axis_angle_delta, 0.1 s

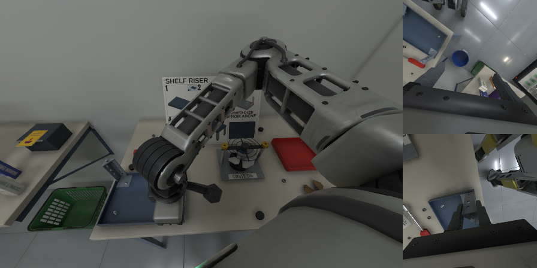R 238 -28 115, 0 1 -100, -91 41 0, 28. L 369 350 310, 0 0 -100, 0 100 0, 110. Base. Head -26 46. Camera 113 -35 496, 63 -30 -72, -44 -90 0

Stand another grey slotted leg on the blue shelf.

right position: -0.3 -0.2 -0.1; rotation: -0.69 0.72 0.04 0.2; gripper: 0.0
left position: 0.0 0.0 0.0
base: 0.0 0.0 0.0
head: -0.1 -0.1
